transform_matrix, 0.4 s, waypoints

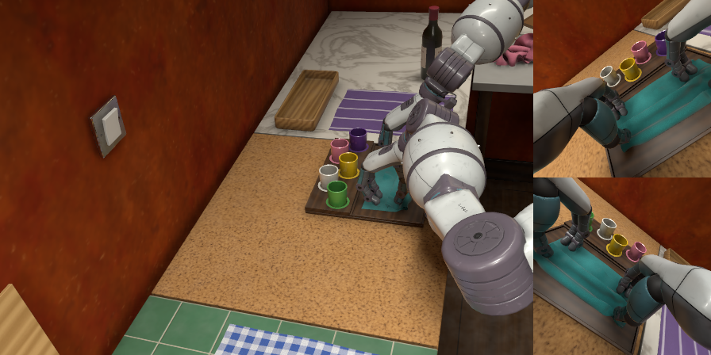R 594 -316 30, -9 1 -100, 100 -4 -9, 30, tips 21 33 153, 34 82 154, 9 83 154. L 636 -134 30, -8 2 -100, -97 23 8, 30, tips 22 -33 153, 33 -83 154, 9 -83 154. Camera 625 1017 916, 21 -79 -58, -98 -18 -10
right matrix: 0.038 0.996 -0.086 0.594 0.999 -0.037 0.012 -0.316 0.009 -0.087 -0.996 0.030; gripper: 0.030; thumb: 0.021 0.033 0.153; index: 0.034 0.082 0.154; middle: 0.009 0.083 0.154
left matrix: -0.234 -0.969 -0.081 0.636 -0.972 0.234 0.015 -0.134 0.004 0.082 -0.997 0.030; gripper: 0.030; thumb: 0.022 -0.033 0.153; index: 0.033 -0.083 0.154; middle: 0.009 -0.083 0.154

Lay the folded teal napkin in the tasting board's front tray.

right matrix: 0.039 0.996 -0.086 0.603 0.999 -0.038 0.010 -0.318 0.006 -0.086 -0.996 0.026; gripper: 0.020; thumb: 0.022 0.040 0.151; index: 0.033 0.078 0.153; middle: 0.009 0.079 0.153
left matrix: -0.235 -0.969 -0.081 0.646 -0.972 0.234 0.015 -0.136 0.005 0.082 -0.997 0.027; gripper: 0.022; thumb: 0.022 -0.041 0.152; index: 0.033 -0.081 0.154; middle: 0.009 -0.079 0.153
